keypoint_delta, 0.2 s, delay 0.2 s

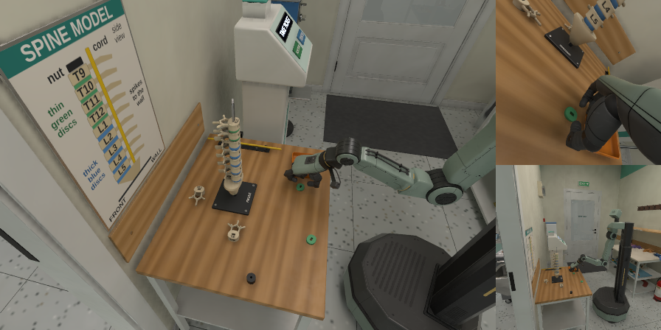R 205 803 704, 9 98 20, -93 1 37, 21, tips 22 28 128, 23 85 130, 8 53 90, -13 49 80. Base. Camera 825, -1 71 71, 100 1 0

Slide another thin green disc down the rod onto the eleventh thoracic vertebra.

R496523499491500502505500496t500507500i501493500m501500499r500501500 B500500500
